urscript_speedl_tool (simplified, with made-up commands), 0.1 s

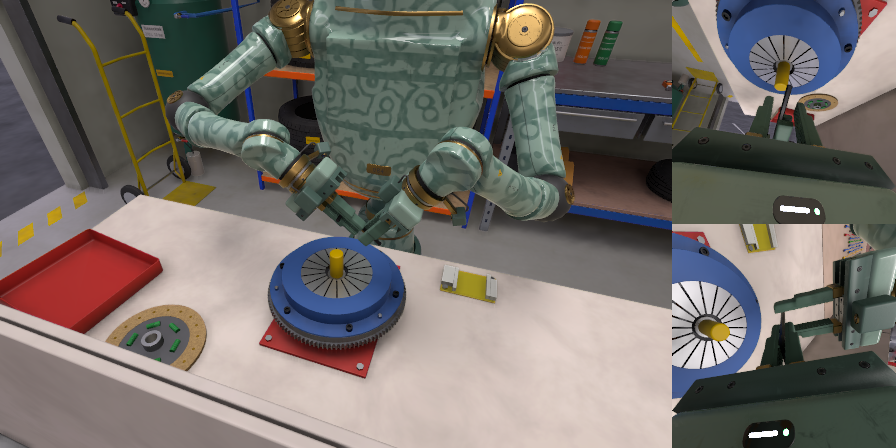R 31 409 536, 74 62 -27, 59 -79 -20, 6. L 57 422 534, -58 79 19, -34 -2 -94, 30. Base. Camera 642, -1 60 80, 100 1 0

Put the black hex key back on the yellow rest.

right: speedl(in_tool([0.000, 0.000, 0.000, 0.00, 0.00, 0.00]), a=5)
right: rq_move(255)
left: speedl(in_tool([0.000, 0.003, 0.002, 0.00, 0.00, 0.00]), a=5)
left: rq_move(255)
set_base([0.000, 0.000, 0.00])
